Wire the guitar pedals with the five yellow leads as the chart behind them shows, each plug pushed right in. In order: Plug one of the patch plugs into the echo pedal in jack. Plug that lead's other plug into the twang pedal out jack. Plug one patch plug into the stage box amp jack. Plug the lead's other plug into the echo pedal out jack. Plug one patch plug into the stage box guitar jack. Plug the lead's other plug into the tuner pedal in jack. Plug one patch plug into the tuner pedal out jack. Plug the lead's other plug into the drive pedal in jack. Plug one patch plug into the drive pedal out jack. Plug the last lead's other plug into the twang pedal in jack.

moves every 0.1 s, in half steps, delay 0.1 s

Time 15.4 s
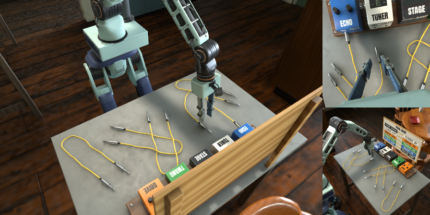C548 R544669392512598486423500436034e487545448

hold
hold
hold
hold
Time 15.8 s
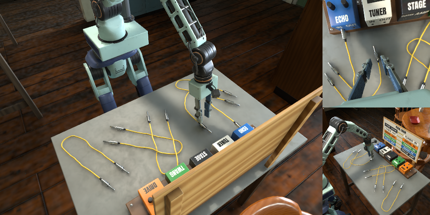C548 R543671392511598487423500436034e486546448

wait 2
R500516500
R498534498
R498540498
R500536498
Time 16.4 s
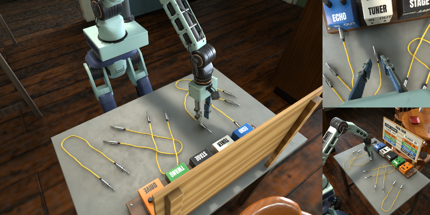C548 R543674392511599487423500436034e487548447

R500532500
R500528500
R500516500
hold
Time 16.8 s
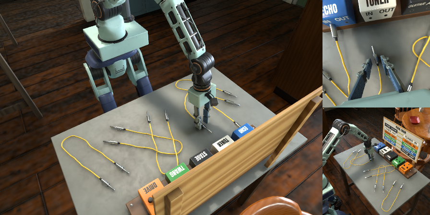C548 R543682392511599487423500436034e489552445

hold
R500500500500500500466
hold
hold
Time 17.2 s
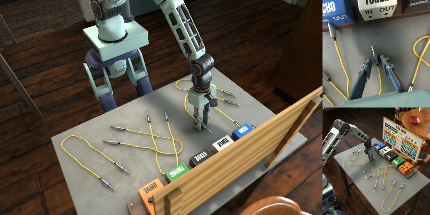C548 R543682392511598487423500436030e490552444

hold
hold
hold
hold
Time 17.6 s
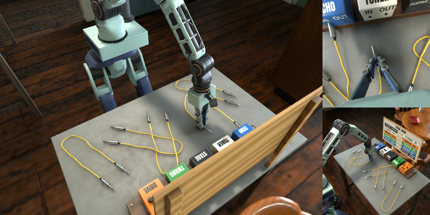C548 R543682392511599487423500436012e490552444

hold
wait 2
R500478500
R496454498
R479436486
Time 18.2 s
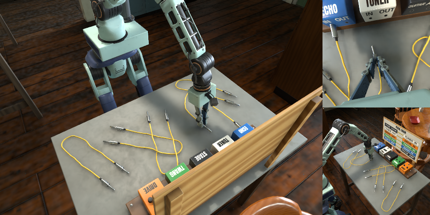C548 R543679392511598487423500436012e489551445

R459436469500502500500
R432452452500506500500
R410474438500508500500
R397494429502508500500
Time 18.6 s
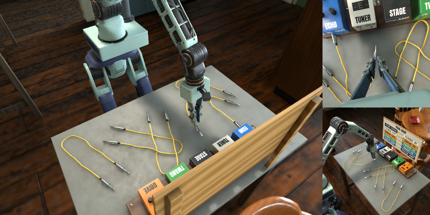C548 R531667384511598486421500439005e481543445

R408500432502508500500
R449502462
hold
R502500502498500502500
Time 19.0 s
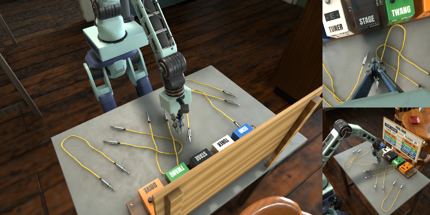C548 R516667373511598487419501442000e471543439

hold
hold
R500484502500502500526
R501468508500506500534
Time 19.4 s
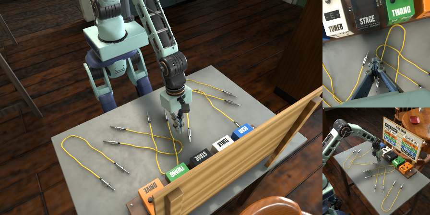C548 R516666373510598486418500443000e471542440

R510468517500520500500
R522484524500536500500
R534508527500548502500
R538530527500554502500
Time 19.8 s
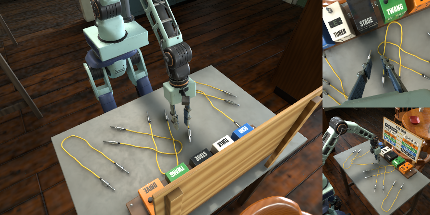C548 R520662377508598484409500459034e474539445

R536538525500552500500
R532534521498546500500
R523526516498536500500
R517518511500524500500
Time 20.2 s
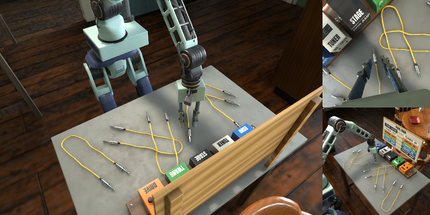C548 R527669382501598483400500495034e487544450

R507508505
R500502502
R500500500500500500500
hold
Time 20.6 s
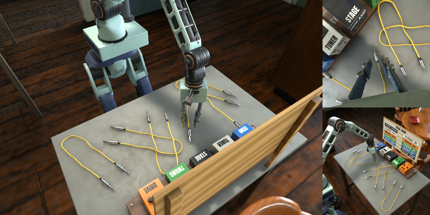C548 R529671383500598483400500502034e490546451

hold
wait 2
R500516500
R500534500
R500540500
